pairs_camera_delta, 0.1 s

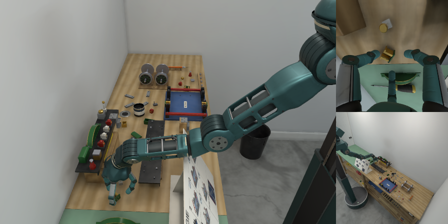R -187 298 980, -9 87 48, 79 36 -49, 65, tips 0 -41 152, 35 20 153, -35 20 152. Base. Camera 854, 1 -81 -58

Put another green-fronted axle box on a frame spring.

position x=-1 y=+11 z=+6 rotation rx=+0.1 ry=-0.1 rz=+0.1 grip=+1 thumb thumb_x=+0 thumb_y=-1 thumb_z=+0 index index_x=+0 index_y=+0 index_z=+0 middle middle_x=+0 middle_y=+0 middle_z=+0 | base forward=+0 left=+0 turn_left=+0.0
